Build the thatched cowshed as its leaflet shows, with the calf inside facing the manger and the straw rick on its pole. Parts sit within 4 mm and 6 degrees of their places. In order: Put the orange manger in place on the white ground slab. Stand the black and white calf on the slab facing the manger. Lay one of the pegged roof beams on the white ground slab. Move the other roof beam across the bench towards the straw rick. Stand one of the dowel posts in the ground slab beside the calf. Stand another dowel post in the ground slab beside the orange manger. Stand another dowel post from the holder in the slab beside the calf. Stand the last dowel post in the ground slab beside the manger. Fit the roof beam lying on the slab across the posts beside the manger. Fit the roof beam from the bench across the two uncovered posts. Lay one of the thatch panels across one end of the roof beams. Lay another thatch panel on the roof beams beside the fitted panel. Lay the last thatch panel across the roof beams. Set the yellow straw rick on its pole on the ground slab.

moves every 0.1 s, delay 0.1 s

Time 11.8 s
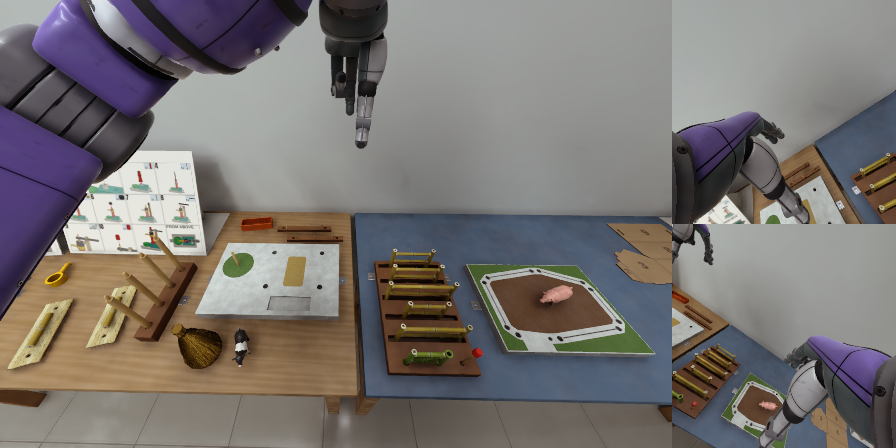C545 R598515278500600500500500600096t515488623i521606624m504606625r487607622e625528222 L505525330500600500500500400096t515512623i523394624m506394625r490460566e439513299 E500545

hold
B501498500
hold
hold
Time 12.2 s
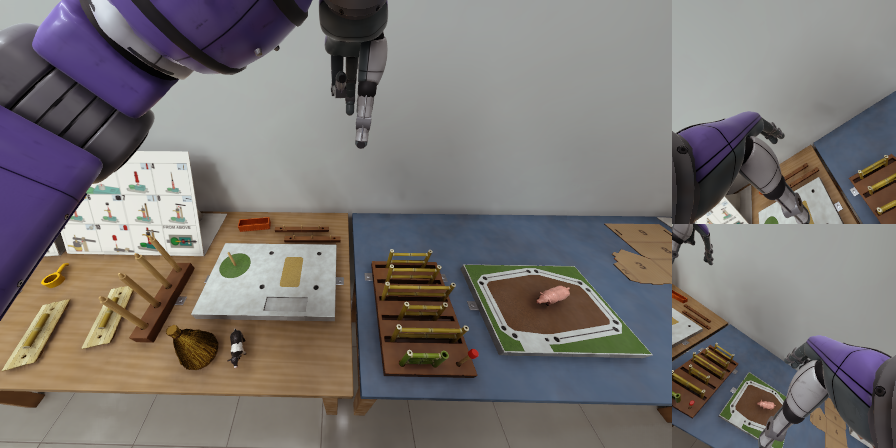C545 R598515278500600500500500600096t515488623i521606624m504606625r487607622e624528222 L505525330500600500500500400096t515512623i523394624m506394625r490460566e439513299 E500545

hold
hold
L494507504t500496501i501507501m500504500e492501499
L487515509t500491501i501513501m500510500e481500497
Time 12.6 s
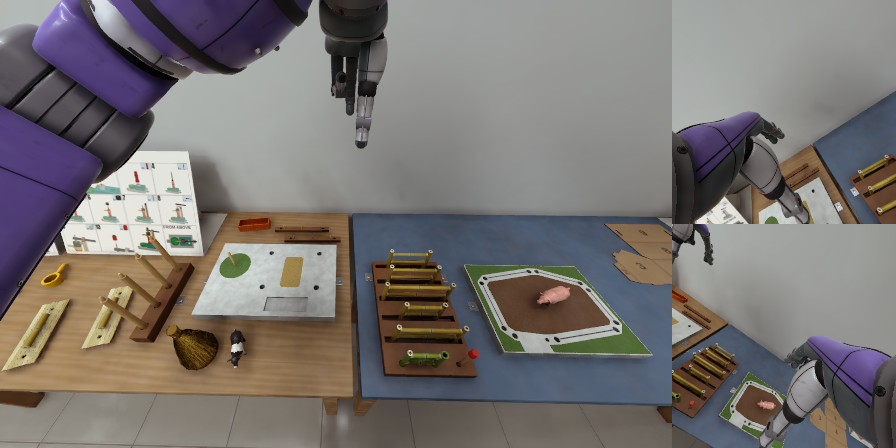C545 R598515278500600500500500600096t515488623i521606624m504606625r487607622e624528222 L505525330500600500500500400096t515512623i523395624m506394625r490460566e439513299 E500545

L479524515500499500500t500489501i500514501m500512500e469496493
L473529519500498500500t500487500i500512500m500512500e463496490
L468534521t500488500i500504500m500512500e465507491
L467537522500499500500t500495500i500504500m500505500e468518492
